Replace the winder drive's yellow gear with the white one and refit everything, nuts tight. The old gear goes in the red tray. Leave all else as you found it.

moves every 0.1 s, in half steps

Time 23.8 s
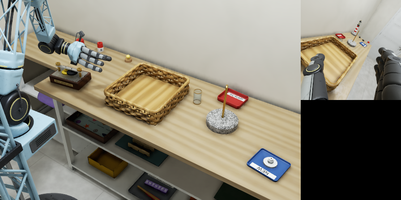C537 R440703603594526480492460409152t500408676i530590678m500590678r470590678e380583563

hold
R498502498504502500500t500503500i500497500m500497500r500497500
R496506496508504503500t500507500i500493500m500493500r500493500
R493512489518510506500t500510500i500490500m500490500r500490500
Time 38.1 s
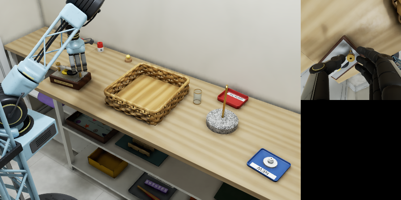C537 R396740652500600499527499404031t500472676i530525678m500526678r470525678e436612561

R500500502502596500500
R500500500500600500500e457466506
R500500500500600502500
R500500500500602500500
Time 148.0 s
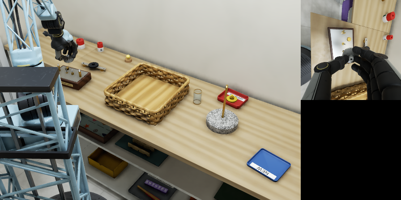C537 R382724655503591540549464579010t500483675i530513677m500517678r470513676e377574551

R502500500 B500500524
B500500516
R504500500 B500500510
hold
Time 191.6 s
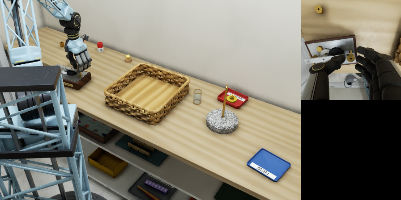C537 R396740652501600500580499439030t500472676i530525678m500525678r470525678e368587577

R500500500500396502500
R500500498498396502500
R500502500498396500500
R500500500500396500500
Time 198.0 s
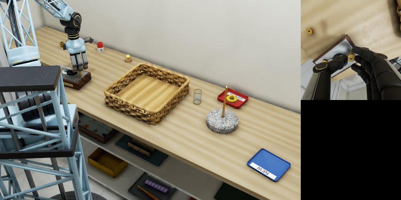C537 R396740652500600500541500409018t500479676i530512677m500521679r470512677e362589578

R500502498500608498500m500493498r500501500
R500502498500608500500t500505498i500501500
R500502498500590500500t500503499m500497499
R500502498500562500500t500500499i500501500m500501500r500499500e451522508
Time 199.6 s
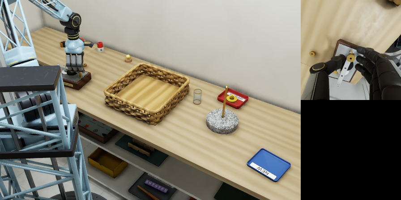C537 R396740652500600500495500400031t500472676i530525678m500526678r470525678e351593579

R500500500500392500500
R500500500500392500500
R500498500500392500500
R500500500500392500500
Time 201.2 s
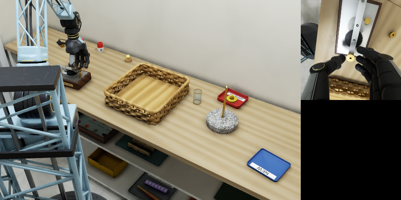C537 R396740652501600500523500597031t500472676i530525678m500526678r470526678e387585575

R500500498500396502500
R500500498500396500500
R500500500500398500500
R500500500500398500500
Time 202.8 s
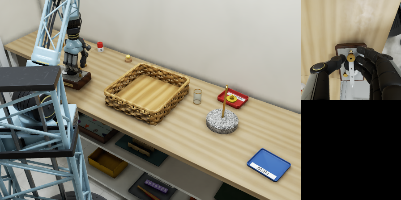C537 R397740652500600500453500412028t500473676i530524678m500525678r470525678e420589574

R500500500500458500500t500505500
R500500500500482500500t500505500i500495500m500494500r500496500
Rt500505500i500495500m500499499r500496500
Rm500499499r500496500
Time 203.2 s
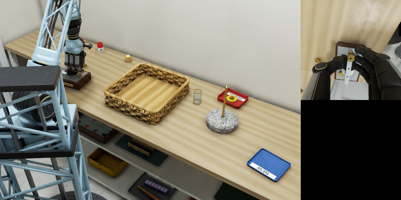C537 R396740652500600500464500407020t500478676i530519678m500521679r470521678e423590573

Rt500500499r500496500
R500502500500504500500t500503499i500500499m500496499r500501500
R500502498500538500500t500506497i500499499m500494498r500500499
R500500498500578500500t500509497i500498499m500492498r500499499
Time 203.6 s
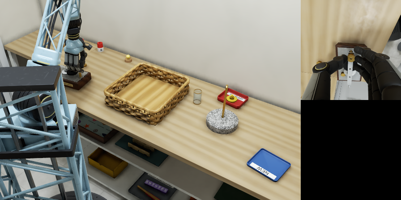C537 R397740652500600500449500414019t500479676i530517677m500522678r470519677e421590574

R498500500500602500500t500509497
R498500500500608500500
R500500500500608500500
R498500500500606500500r500499500
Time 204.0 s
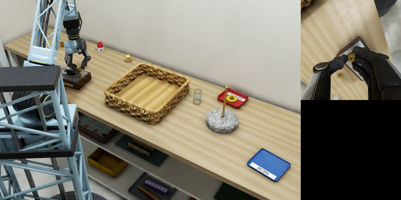C537 R397740652500600500404500471018t500480675i530515677m500522678r470518677e412587574

R498500500500604500500i500499500
R498500500500602500500
R500500500500602500500
R500500502500602500500
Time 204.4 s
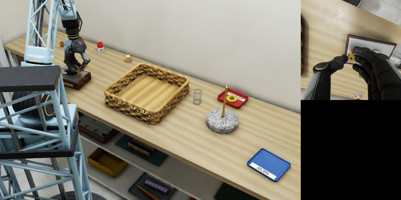C537 R397740652500600500409500541018t500480675i530514677m500522679r470517677e404585574

R500500502500604500500
R500500502500604498500
R500500502500604498500
R500500502502602500500
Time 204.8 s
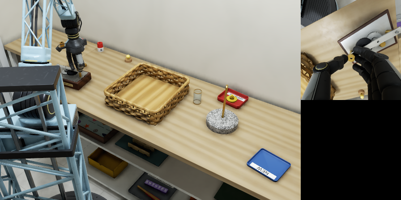C537 R396740652500600499459501591018t500480676i530514677m500522679r470517677e396585575

R500500502502602500500
R500500502500602500500
R502502502500604500500
R502500502500604500500
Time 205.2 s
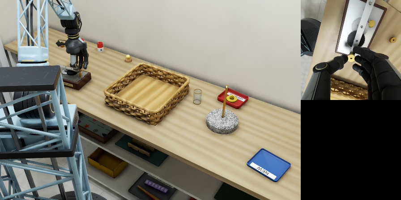C537 R396740652500600500521500598018t500480676i530514677m500521679r470517677e388585575

R502500502500604498500m500492498
R502502502500602498500
R502502500502602498500
R502502500502604500500
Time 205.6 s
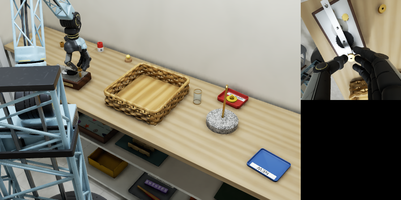C537 R396740652500600500585500552018t500480676i530514677m500521679r470517677e380585576

R502502500500604500500
R504500500500604500500
R502500500500602498500
R502502500500604498500
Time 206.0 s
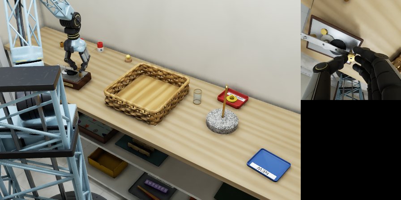C537 R396740652500600500600500492018t500480676i530514677m500521679r470517677e372586576

R502502500500606500500r500499500
R502502498500608500500
R502500498500608500500
R502502498500608498500
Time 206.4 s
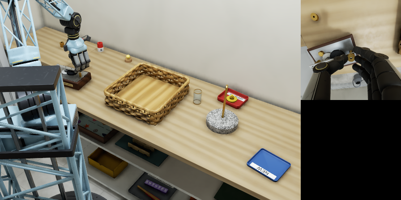C537 R396740652500600500560500420018t500480676i530514677m500521679r470516677e363588577

R502502498500608498500m500492497
R500502498500608500500i500499500
R500502498500608500500
R500500498500602500500t500506498m500494498
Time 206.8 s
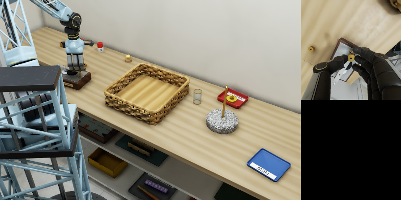C537 R396740652500600500489500401018t500480676i530514677m500521679r470516677e353592579

R500502498500580500500t500502500i500501500m500498500e443528509
R500502498500554500500t500499500m500501500e445528509
R500502500498528500500i500502500r500501500
Rt500499500i500502500m500501500r500502500
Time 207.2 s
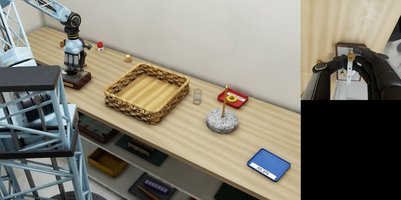C537 R396740652500600500456500410021t500478676i530515677m500522679r470516677e343597580

Ri500502500m500501500
R500500498t500497500i500504500m500503500r500504500
Rt500494499i500508500m500505499r500506500
Rt500493499i500508501m500504499r500507501
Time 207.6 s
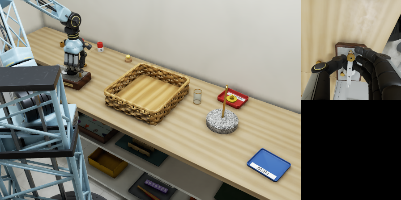C537 R396740652500600500457500410027t500475676i530520677m500526679r470521677e343597580

Rt500495500m500501499
R500500500500490500500t500498500i500504501
R500500500500456500500
R502500500500420500500t500501500r500501500
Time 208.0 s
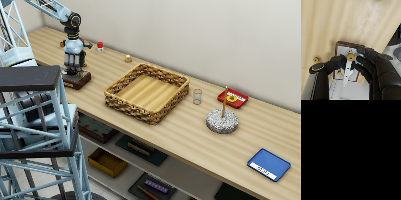C537 R396740652500600500475500403031t500471675i530525678m500526678r470524678e344596580

R502500500500398500500
R500500500500392500500
R500500500500392500500
R500500500500392500500
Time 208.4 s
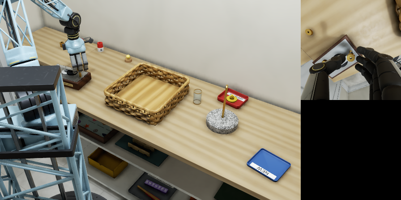C537 R396740652501600500547500412030t500472675i530525678m500526678r470525678e355591579

R502500500500392500500
R500500500500394500500
R500500500500396500500
R500500500498398502500
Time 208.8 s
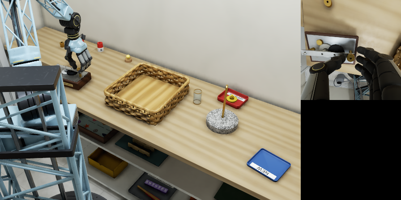C537 R396740652501600500591499458030t500472675i530525678m500526678r470525678e365588577

R500500500498396502500
R500500500500396500500
R500500500500396500500
R500500498500398500500
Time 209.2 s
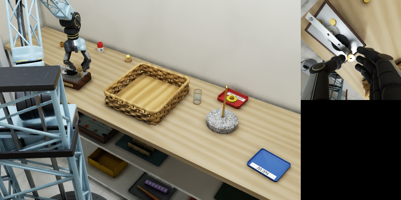C537 R396740652501600500596499529030t500472675i530525678m500526678r470525678e374586576

R502500500500398502500
R500500498500396502500
R500500500500396500500
R500502500498396500500
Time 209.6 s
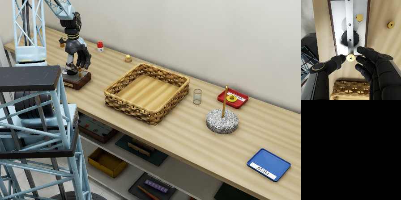C537 R396740652500600500552500585030t500472675i530525678m500526678r470525678e382585576

R500500500498396500500
R502500500500396500500
R500500500500398500500
R500502500500412500500t500502500i500498500m500498500r500498500
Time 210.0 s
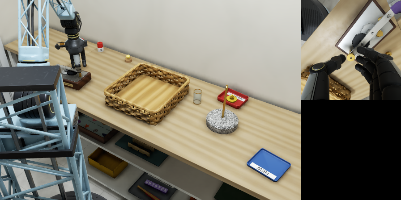C537 R396740652501600500474500597030t500472675i530525678m500526678r470525678e390584575

R500504500500448500500t500504500i500496500m500495500r500496500
R500504500
Rt500504500i500496500m500495500r500496500
R500502500t500504500i500496500m500495500r500496500
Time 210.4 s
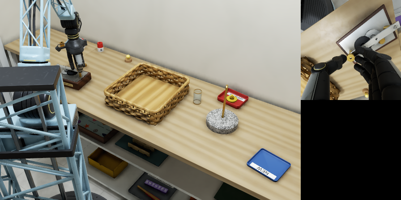C537 R396740652501600500460500592022t500476675i530521678m500521678r470521678e392585575

Rt500504500i500496500m500495500r500496500
Rt500500501i500501500m500499500r500501500
Rt500504498i500499499m500497498r500499499
R500502500500516500500t500510496i500497498m500494497r500497498
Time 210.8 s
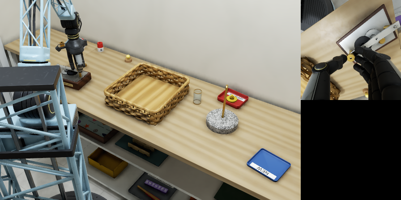C537 R396740652501600500461500592020t500477676i530519677m500521678r470519677e392585575

R500502500500536500500t500513495i500494498m500492497r500495498
R500500500500548500500t500511496
R500500502500552502500m500491498r500497500
R500500502500552500500i500498500r500498500
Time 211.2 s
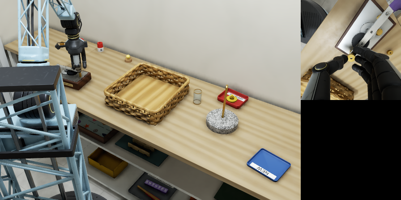C537 R396740652500600500493500600019t500479675i530514676m500521678r470515676e389585575

R500500502500552500500t500510496m500490497r500498500
R500500502500552500500t500511496
R500500502500552500500i500499500m500489497
R500500502502552500500
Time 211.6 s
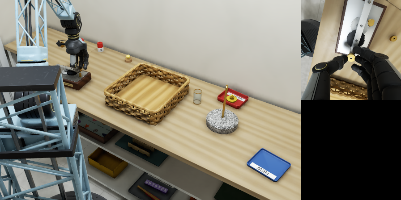C537 R396740652500600499528501596019t500479675i530513676m500522678r470513676e386585576

R500500502502552500500
R500500502500542500500
R500502500500486500500
hold
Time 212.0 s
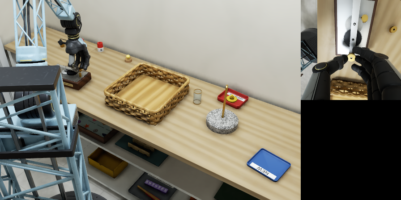C537 R397740651500600500536500593019t500480675i530513676m500522679r470513676e384585576

R500500502
Ri500499500m500488496r500499500
hold
R498500502500502500500t500510497
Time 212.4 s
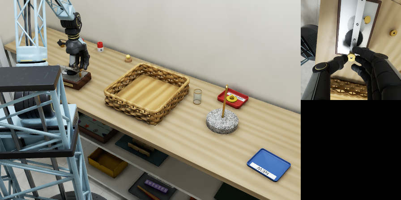C537 R397740651500600500535500594019t500480675i530512676m500522679r470513676e385585576

R498500502500512500500
R498500504500520500500
R498500504500524500500
R498502504500526500500
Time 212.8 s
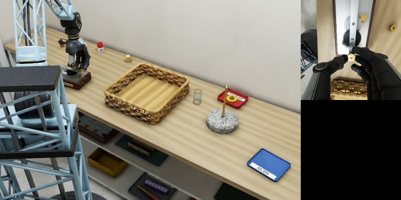C537 R397740651500600499547500588019t500480675i530512676m500522679r470512676e383585576

R498502504502526500500
R497502506502524500500t500511496m500487496
R495500506502516500500
R495502506500512500500
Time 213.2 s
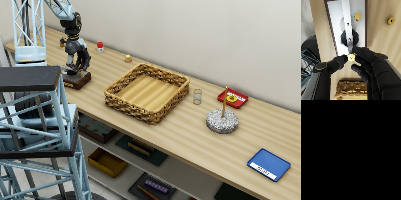C537 R396740651500600500559500581019t500480675i530512676m500522679r470512676e382585576

R500502500500496500500
R502502500
hold
hold
hold
